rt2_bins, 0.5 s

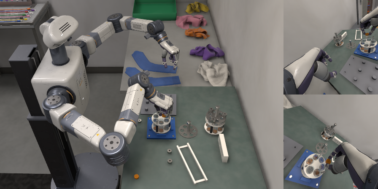R 525 -123 133, 3 0 -100, 99 -10 3, 8, tips 15 28 125, 16 59 126, 7 43 69, -10 41 61, -21 40 55. L 559 187 182, 0 -31 -95, -82 54 -17, 23, tips 15 -21 124, 15 -74 126, 7 -43 74, -10 -40 66, -22 -39 60. Camera 495 -1082 1069, -6 76 -65, 100 4 -4

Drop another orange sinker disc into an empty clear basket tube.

0 134 135 116 128 129 115 255 128 128 128 128 128 128 128 128 128 128 128 128 128 128 128 128 128 128 128 128 128 194 128 128 128 128 128 128 128 128 128 128 128 128 128 128 128
